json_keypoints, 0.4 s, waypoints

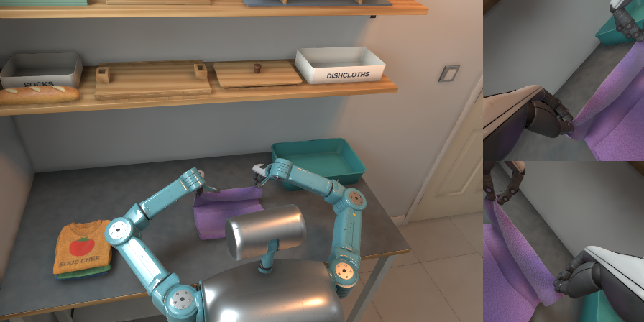R 649 -115 921, 11 0 -99, 96 24 11, 0, tips 13 42 124, 21 45 124, 4 53 127. L 649 127 921, 12 -2 -99, -98 17 -12, 0, tips 15 -39 125, 23 -53 126, 3 -53 126. Base. Camera -370 258 1950, 74 -21 -64, -22 -97 7
{"right": {"points": [635.4, -115.6, 1040.3, 639.5, -117.6, 920.0, 658.7, -112.8, 922.2], "thumb": [13.4, 41.6, 124.4], "index": [21.1, 44.9, 123.8], "middle": [4.4, 53.4, 127.1]}, "left": {"points": [635.3, 129.8, 1039.8, 639.5, 128.9, 919.5, 659.1, 125.5, 921.8], "thumb": [14.5, -39.2, 125.1], "index": [22.8, -53.1, 125.6], "middle": [3.2, -53.1, 125.8]}, "base": [0.0, 0.0, 0.000]}

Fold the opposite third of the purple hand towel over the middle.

{"right": {"points": [588.9, -114.8, 1026.2, 596.7, -117.3, 906.0, 616.1, -112.5, 908.9], "thumb": [19.6, 76.8, 104.7], "index": [17.9, 24.9, 112.8], "middle": [5.5, 37.1, 118.0]}, "left": {"points": [588.5, 131.2, 1026.0, 595.9, 129.4, 905.9, 615.4, 126.0, 908.8], "thumb": [16.7, -61.3, 116.6], "index": [20.3, -40.0, 119.9], "middle": [4.2, -46.4, 122.7]}}
